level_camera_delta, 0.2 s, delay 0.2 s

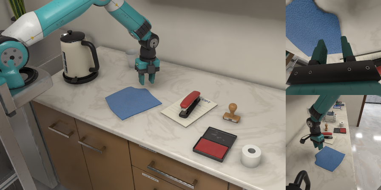R -38 712 1146, -12 99 -5, 92 13 37, 35. Camera 786, -4 57 82, 100 7 0

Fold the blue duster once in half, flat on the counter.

R502513501500499500500
